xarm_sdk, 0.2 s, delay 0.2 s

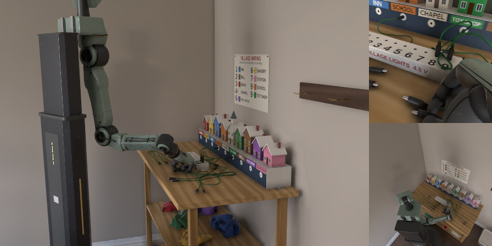R 372 -311 -2, 20 43 -88, 91 -42 0, 0, tips 23 42 128, 25 66 130, 8 52 84, -13 49 74. Base. Camera -1096 -1793 613, 70 69 -17, 70 -71 -2
arm.set_servo_cartesian([372.5, -311.2, -2.4, 179.8, -28.1, 65.2])
arm.set_gripper_position(0)
arm.move_thumb(23.3, 42.0, 128.2)
arm.move_index(25.1, 65.7, 130.3)
arm.move_middle(7.9, 52.1, 84.0)
arm.move_ring(-13.3, 48.7, 74.1)
base.move(0.0, 0.0, 0.0)

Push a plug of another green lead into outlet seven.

arm.set_servo_cartesian([372.3, -310.6, 6.4, 179.1, -25.7, 66.1])
arm.set_gripper_position(2)
arm.move_thumb(24.3, 60.2, 119.4)
arm.move_index(28.0, 48.8, 120.5)
arm.move_middle(7.9, 52.1, 77.5)
arm.move_ring(-13.3, 49.9, 69.4)
